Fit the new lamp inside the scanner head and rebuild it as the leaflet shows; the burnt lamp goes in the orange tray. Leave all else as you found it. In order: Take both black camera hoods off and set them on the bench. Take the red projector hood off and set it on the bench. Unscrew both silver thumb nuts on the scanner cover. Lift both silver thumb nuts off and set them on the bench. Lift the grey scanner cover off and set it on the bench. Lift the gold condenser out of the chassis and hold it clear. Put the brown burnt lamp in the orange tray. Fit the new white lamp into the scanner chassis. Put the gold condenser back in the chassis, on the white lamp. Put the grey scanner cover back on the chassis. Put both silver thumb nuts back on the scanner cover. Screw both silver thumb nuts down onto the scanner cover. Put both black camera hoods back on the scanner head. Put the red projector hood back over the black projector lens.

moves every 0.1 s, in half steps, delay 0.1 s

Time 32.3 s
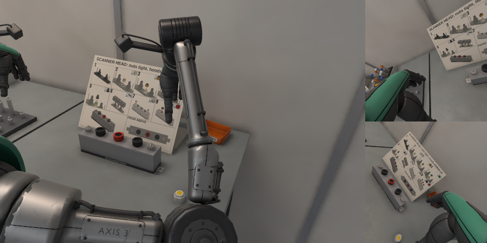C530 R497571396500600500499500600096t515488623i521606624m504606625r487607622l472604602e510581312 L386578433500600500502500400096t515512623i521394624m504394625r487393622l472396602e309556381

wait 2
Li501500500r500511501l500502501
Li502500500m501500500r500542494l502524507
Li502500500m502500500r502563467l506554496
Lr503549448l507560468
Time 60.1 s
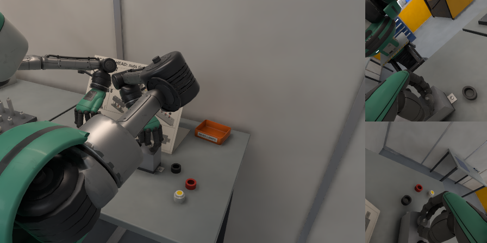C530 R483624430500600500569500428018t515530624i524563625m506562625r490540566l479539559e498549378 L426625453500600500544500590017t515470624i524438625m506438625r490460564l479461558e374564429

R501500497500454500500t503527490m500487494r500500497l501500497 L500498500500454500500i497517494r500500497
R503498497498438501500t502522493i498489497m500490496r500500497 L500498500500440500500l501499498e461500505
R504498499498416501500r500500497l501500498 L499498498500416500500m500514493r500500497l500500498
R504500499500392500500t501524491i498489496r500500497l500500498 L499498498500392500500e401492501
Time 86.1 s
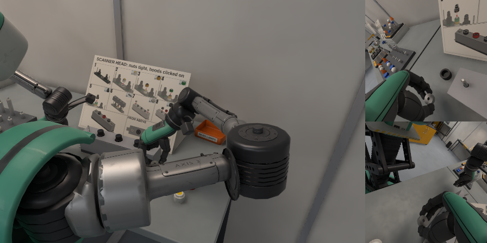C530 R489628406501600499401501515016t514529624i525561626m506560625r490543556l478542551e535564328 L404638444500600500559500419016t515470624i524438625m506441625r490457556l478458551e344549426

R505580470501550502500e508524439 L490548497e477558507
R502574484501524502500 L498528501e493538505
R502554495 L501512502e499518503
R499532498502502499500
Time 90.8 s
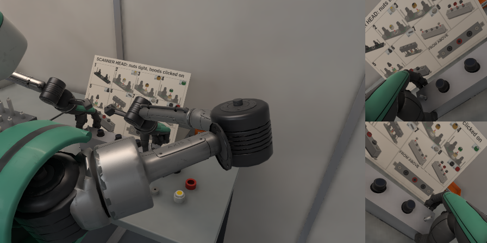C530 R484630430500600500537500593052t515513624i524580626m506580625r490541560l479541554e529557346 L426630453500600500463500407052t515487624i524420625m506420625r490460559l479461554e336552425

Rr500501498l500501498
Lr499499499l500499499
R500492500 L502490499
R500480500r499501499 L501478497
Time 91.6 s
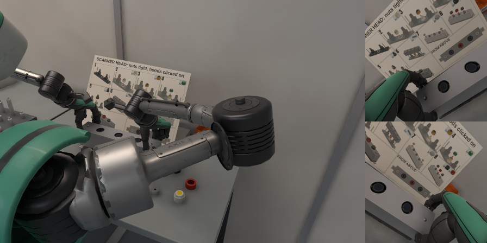C530 R485624430500600500537500593052t515513624i524580626m506580625r490542556l478542551e529555344 L426624453500600500463500407052t515486624i524419625m506419625r490458556l478459552e335551424

R497404493e497460482 L496406491e486458480
R491400478e497464477 L491400478
R480424450e502472467 L481424452
R468460420 L468460420
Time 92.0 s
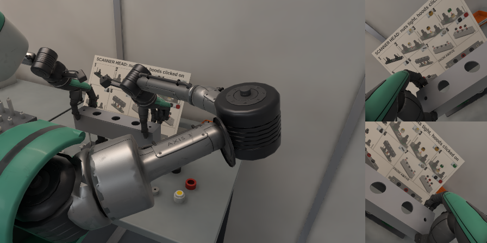C530 R483605428500600500537500593052t515513624i524580626m506580625r489542556l478542551e529548340 L425606451500600500463500407052t515486624i524419625m507419625r490458556l478459552e332544420

R461504403 L461504403
R462536405 L462536405
R472570429 L473570431e487520501
R485598463 L486598465e508524514
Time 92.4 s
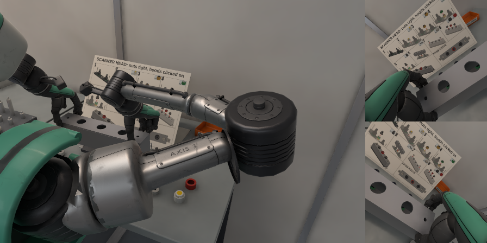C530 R476607409500600501537499593052t515513624i524580626m506580625r489542556l478542551e532549332 L418608432501600501463501407052t515486624i524419625m507419625r490458556l478459552e324544417

R494606490 L496606489
R499598498 L499598498
R499576498e496524523 L499576498
R499550498 L499552496
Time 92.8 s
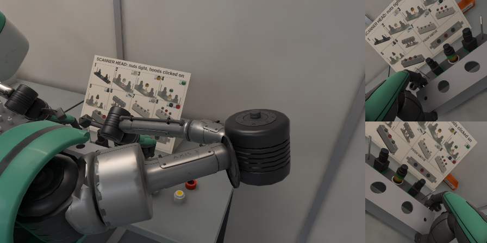C530 R475629407500600499538501593052t515513624i524580626m506580625r489542556l478542551e533557336 L417630430500600500463500407052t515486624i524419625m507419625r490458556l478459552e328552421

R499526498 L499526498
hold
hold
L500502500
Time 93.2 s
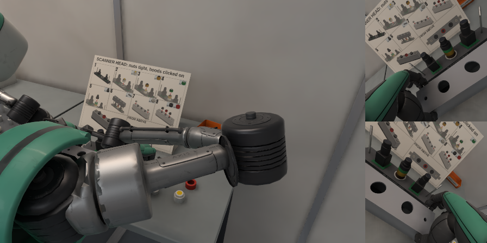C530 R475633407500600500538500593052t515513624i524580626m506580625r489542556l478542551e533558337 L417633429500600500463500407052t515487624i524419625m506420625r490458556l478459552e329554422

Rt503529494i498485497m500486497r500501499 Lt501472494i499514498m499514497r500499499
Rt501514498i499493499m500493499 L500500500t500486499i500507500m500507499r500499500
Rt500499500i501500500m499500500r500499500 L500498500t500501500i500499500m501500500r500501500
R500498500i500501500m500501500r500499500 Lm500499500r500501500
Rt500499500i500502500m500502500 Lt500501500i500498500m500498500
Rt500499500i500502500m500502500 L500498500t500501500i500498500m500498500
R500498500t500498500i500503500m500503500 Lt500502500i500497500m500497500
R500486500t500492500i500508500m500508500r500500503l500499501 L500486500t500508500i500492500m500492500r500501504l500501503
R500468500t500494500i500506500m500506500r500499504l501498505 L500468500t500502500i500500499m500498500r500501509l501503505
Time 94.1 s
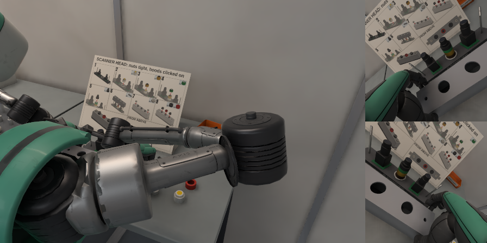C530 R475632407500600500538500593063t515507624i524586626m506586625r490542557l478541551e533558337 L417632430500600500463500407064t515492625i524413626m507414626r490459557l478459552e329553422

R500446500t500497500r500499507l500499504 L503444501t500495500i500507500m500505500r500501509l501502507e488472487
R503430501t500501500m500499500l501499507 L507424501500502500500t500489500i500511500m500511500e491464484
R512434508500480500500t500507500i500494500m500493500r500499505 L532426509501522502500t500495500i500502500m500502499e500464489
R525452518500450500500t500512500i500488500m500488500 L566446521501550502500t501486498i499506499m499506498r500499498l500499499e518478501
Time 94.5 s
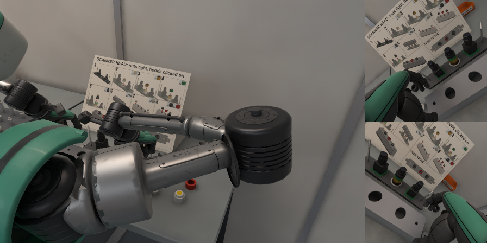C530 R475621407500600500537500593069t515505624i524589626m506588625r490541564l479539558e533554334 L418621430500600500462500408051t515486625i524421625m507420626r490460566l479461559e327549420

R540470529498428501500t500502500i500498500m500497500 L592468530500562500500t500498500i500502500m500503500r500499500l500500501e538484513
R553482537498422501500t501508499i499497499m500496499r500500499l500500499 L600482533499558498500t500495499i500505500m500505500l501500500e553488520
R559490539500426500500t500502500i500496500m500497500r500500501l500499500 L600492533499552498500t499504501i500500501m500501501r500501501l500500501
R557494540501436502500t500504500i500495500r500500501l500499500 L600494533499552498500i500499500
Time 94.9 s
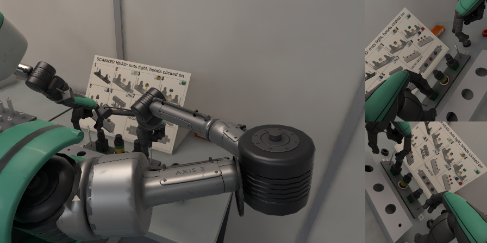C530 R485615414501600499483501599049t515515624i524580625m506579625r490540565l479539559e535556320 L438615437499600500426499433041t515480624i523425625m506424625r490459566l479461559e337544423

R546494533501450502500t500506500i500497500m500497500r500501500l501500500 L592500532499550498500
R527498519503472501500t500501500m500499500r500501500l500501500 L573514527501544497500
Rt500501500 L550520517500532496500
R499500498t500499500 L523514508501516497500
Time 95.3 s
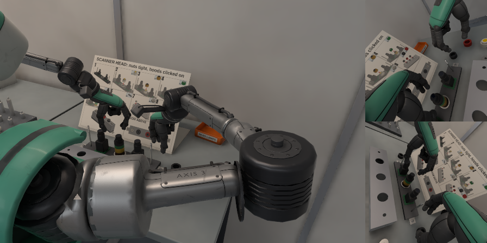C530 R492615418500600500461500592044t515517624i524577625m506577625r490541566l478539560e535558320 L454617442499600500409499459045t515484625i524423625m506423625r490460566l478461559e349548427

Rr500499500
L500502500
hold
L498510501
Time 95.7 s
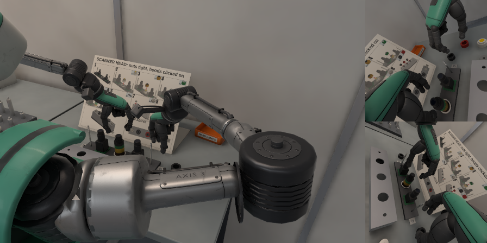C530 R491614418500600500461500592044t515517624i524577625m506577625r490540566l478539560e535558320 L455617442500600500408500460045t515484625i524423625m506423625r490460566l478461559e350549427

L496528501e501506502
L494550502e504516505
L496564501e509524507
L498568501t500494500i500504500m500505500e512530508
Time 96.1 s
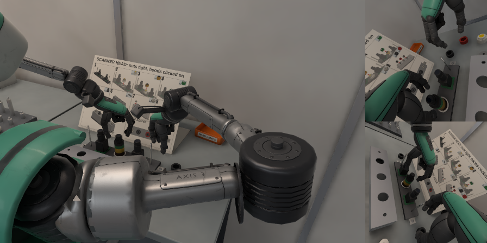C530 R491615418500600500461500592044t515517624i524577625m506577625r490540566l478539560e536558320 L454624443500600500408500460045t515484625i524423625m506423625r490460566l478461559e350550428

L500562500499500498500i500505500e511524506
L499550498t500494500i500505500m500505500e509522505
L500526500t500495500i500504500m500505500e503514503
Lt500495500i500504500m500505500
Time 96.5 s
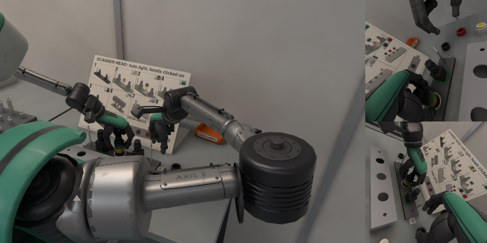C530 R491614418500600500461500592044t515517624i524577625m506577625r490540566l478539560e535558320 L454636443500600499408500460032t515477625i524429625m506430625r490460566l478461559e353556429

Lt500495500i500504500m500505500
Lt500497500i500505500m500501500
Lt501490497i500504499m500504498
Lt502478493i499508498m500509496r500500497l501500497
Lt503468488i498514496m500514494
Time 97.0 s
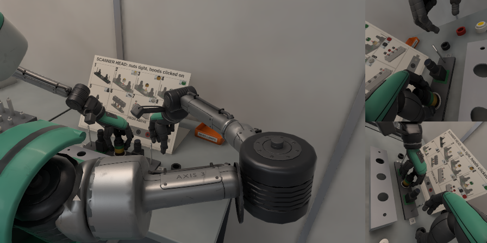C530 R491614418500600500461500592044t515517624i524577625m506577625r490540566l478539560e535558320 L454636443500600500408500460027t515474625i524431625m506433625r490460566l478461559e353556429

Li498515495m499514494r500500497
L500494500i498516495m499515494r500500497l501500498
L500484500l501499498
L500466500r500500497l500500498
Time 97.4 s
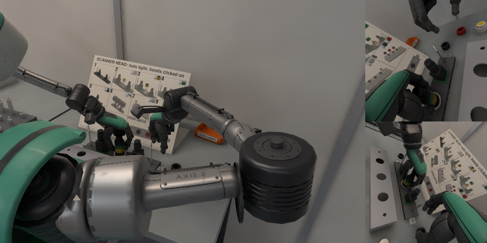C530 R491614418500600500461500592044t515517624i524577625m506577625r490540566l478539560e535558320 L454636443500600500408500460024t515472624i524431625m506434625r490460562l479461556e352556429

L499442498r500500497l500500498
R491498506 L495420498500502500500
R473498517e501496508 L480406497t504470488r500499498l500499498e466460486
R449498533e490476556 L457414496500506500500e449464480
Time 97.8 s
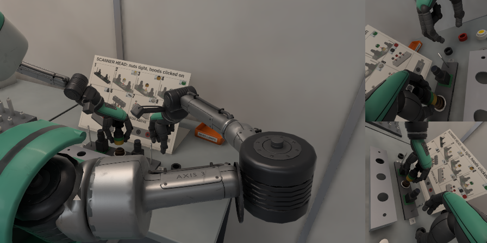C530 R491614419500600500461500592044t515517624i524577625m506577625r490540566l478539560e535558321 L454626443501600500408500461024t515472624i524432625m506434625r490460559l479460553e350552428

R429500548e481466581 L425444489500510500500
R417496557 L400470488500514500500i497516495m500514495r500499499l500499499
R413500556 L388490484498516501500
R415498558 L388492484498516501500
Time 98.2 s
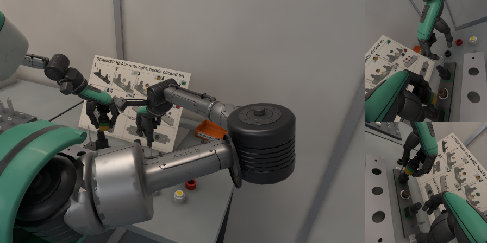C530 R478614427500600500461500592044t515517624i524577625m506577625r490540566l478539560e532552335 L441613441501600500406501466024t515471624i524431625m506434625r490459558l478459552e334548423

R417500557e455480587 L390492484499516503500i498517495r499499499
R424514552e453488581 L390492484501516502500
R438542540e458502568 L390492484500516500500
R460568524 L395494484498514501500t503471489r500498499
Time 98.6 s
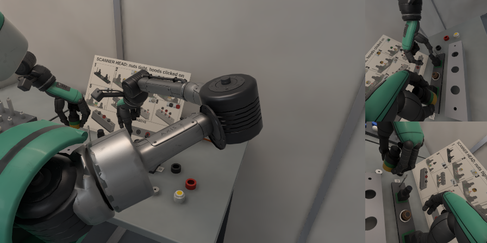C530 R461615439500600499461501592044t515517624i524577625m506577625r490540566l478539560e523549353 L418611438501600501403501477024t515471624i524431625m506434625r490458556l478459551e313555412

R483570511 L411494488498512501500
R498556501 L435496489499510503500
R504530499 L467498494
hold
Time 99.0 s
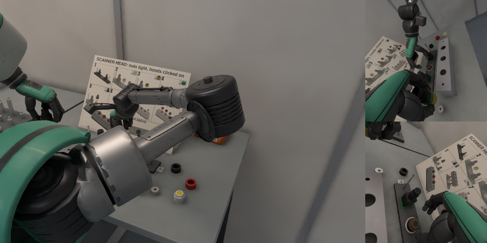C530 R456628442500600499461501592044t515517624i524577625m506577625r490540566l478539560e520553361 L400610435501600500401501485024t515472624i524431625m506434625r490457556l478459551e299564398

L498500501
hold
R500506500
R498526501
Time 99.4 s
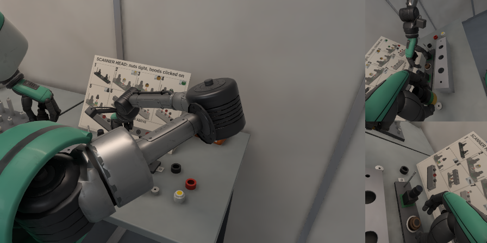C530 R456629442500600500461500592044t515517624i524577625m506577625r490540566l478539560e520554361 L399610435500600500401500486024t515472624i524431625m506434625r490457556l478459551e299564397

R498544501t500504500i500496500m500496500
R498550501t500505500m500495500e493518514
R500538500i500496500m500495500
R500520500t500504500i500496500m500495500
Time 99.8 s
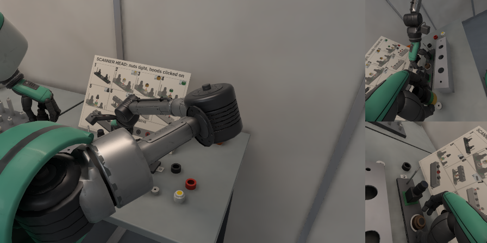C530 R456638443500600500461500592037t515521624i524573625m506572625r490540566l478539560e519558363 L399610435500600500401500486024t515472624i524431625m506434625r490457556l478459551e299564397

Rt500504500i500496500m500495500
R500500500t500504500i500496500m500495500
Rt500504500i500496500m500495500
Rt500499500i500496500m501500500
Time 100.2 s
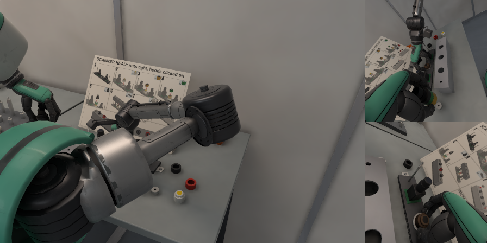C530 R456639443500600500461500592029t515524625i524568625m506567626r490540566l478539560e518558363 L398610435500600500401500486024t515472624i524431625m506434625r490457556l478459551e299564397

Ri500496500m500500499
Rt500510498i500497499m500495498l501500499
Rt502523494i499493498m499489496r500500497l501500497
Rt502524493i499491497m500488496
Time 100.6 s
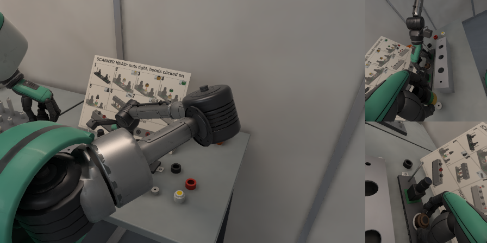C530 R456639443500600500461500592026t515525624i524566625m506567625r490540565l479539559e518558363 L398610435500600500401500486024t515472624i524431625m506434625r490457556l478459551e299564397

Rm500487495r500500497l501500497
R500490500t503522493i498490497r500500497l500500498
R500478500t503525492i498488497m499484494r500500497l500500498
R498452501t504526491i498486496r500500497l500500498
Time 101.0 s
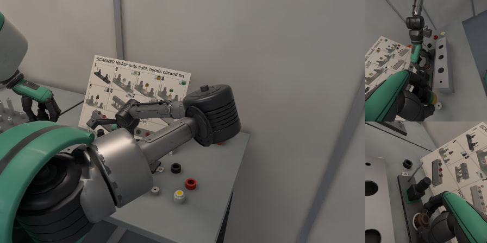C530 R456637443500600500461500592023t515527624i524567625m507564624r490540561l479540555e519558363 L399610435500600500401500486024t515472624i524431625m506434625r490457556l478459551e299564397

R500430500t503527490m499488495r500501497l500501498
R502408499t503528490l500501498
R506398500t503528490i498485495r500501498l500501498e506454478
R537414500t503529489m500487495r500501498l500501498
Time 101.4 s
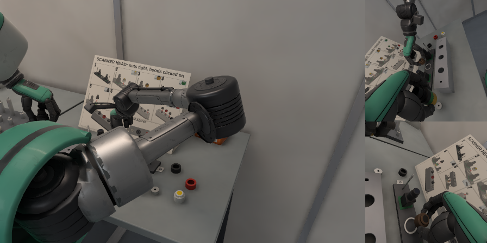C530 R456620443500600500461500592023t515527624i524567625m506564624r490540558l478541553e520551359 L398610435500600500401500486024t515472624i524431625m506434625r490457556l478459551e299564397

R571442500
R599474499r500501499l500501499
R608492500r499501499
R610506501e528518457
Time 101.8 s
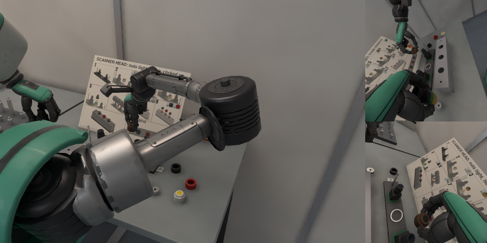C530 R474613443500600500461500592023t515527624i524567625m507564625r490542556l478542551e526551349 L399610435500600500401500486024t515472624i524431625m506434625r490457556l478459551e299564397

R610510501
R610512501
R610520499
R608526502
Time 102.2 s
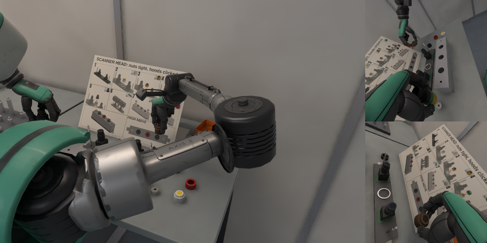C530 R496616443500600500461500592023t515527624i524567625m507564625r490542556l478542551e531557342 L398610435500600500401500486024t515472624i524431625m506434625r490457556l478459551e299564397

R605530505
R601534520e499520509
R594536536499500498500
R584536555
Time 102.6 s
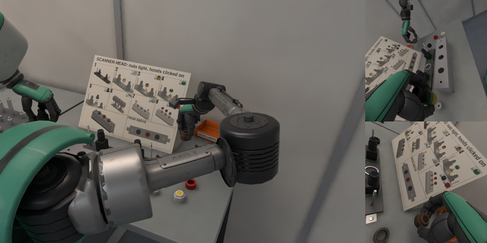C530 R515622445500600500461500592023t515527624i524567625m507564625r490542556l478542551e532561341 L399610435500600500401500486024t515472624i524431625m506434625r490457556l478459551e299564397

R575534569
R561530571
R546524561
R528514538
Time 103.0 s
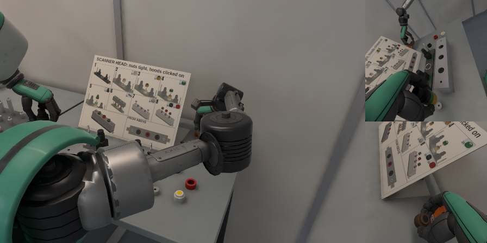C530 R530629458500600499461500592023t515527624i524567625m507564625r490542556l478542551e525568355 L399610435500600500401500486024t515472624i524431625m506434625r490457556l478459551e299564397

Rt504529489i497484494r500501500
Lt502471489i497518494
hold
hold
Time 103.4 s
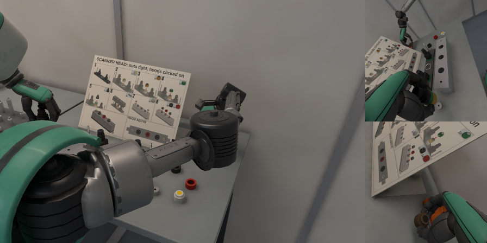C530 R532630461500600500461500592023t516527624i524567625m507564625r490542556l478542551e521571361 L398610435500600500401500486024t515472624i524431625m506434625r490457556l478459551e299564397

hold
B502500500
B507500500
B515500499
B524500499
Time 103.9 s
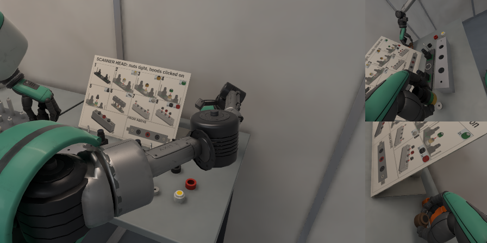C530 R533629462501600500461500592023t516527624i524567625m507564625r490543556l478542551e522570364 L399610436500600500401500486024t515472624i523431625m506434625r490457556l478459551e300564400

B530500499
B534500500
B535500499
B533500499
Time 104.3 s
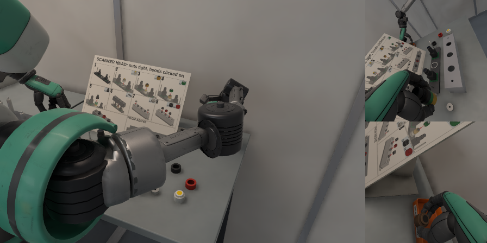C530 R537630473500600500461500592023t516527624i524567625m507564625r490543556l478542551e525571372 L403610446500600500401500486024t515472624i523431625m506434625r490457556l478459551e304564409

B527500499
B520500500
B511500500
hold
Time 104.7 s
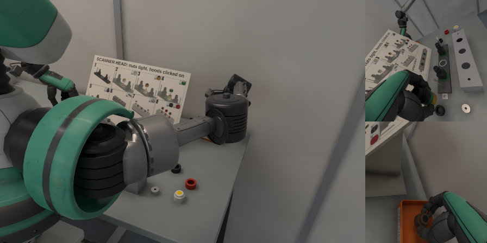C530 R542630484500600500461501592023t516527624i524567625m507564625r490543556l478542551e530570384 L408610458500600500401500487024t515472624i523431625m506434625r490457556l478459551e308564420

hold
hold
hold
hold
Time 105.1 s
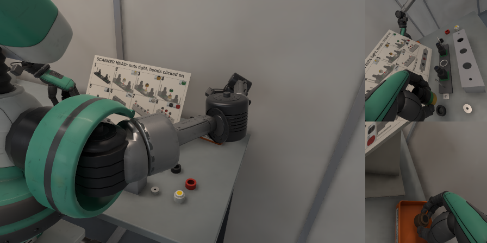C530 R542629483500600500461500592023t516527624i524567625m507564625r490543556l478542551e530570384 L408610457500600500401500487024t515472624i523431625m506434625r490457556l478459551e308564420

hold
hold
R499500498
R503512503
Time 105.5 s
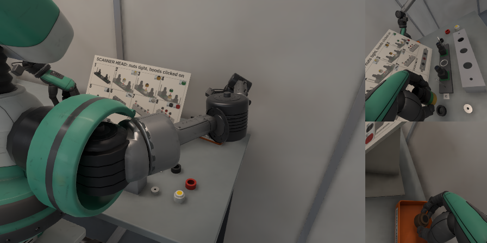C530 R542630484500600500461500592023t516527624i524567625m507564625r490543556l478542551e530571384 L408610458500600500401500487024t515472624i523431625m506434625r490457556l478459551e308564420

R506528509
R506540509t502528490m499488495
R503544503
R500540500
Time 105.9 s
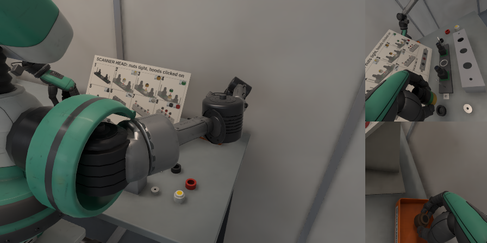C530 R543636485500600500461500592023t516527624i524567625m506564625r490543556l478542551e527575387 L408610458500600500401500487024t515472624i523431625m506434625r490457556l478459551e308564420

R499532498
R500518500
hold
R500502500
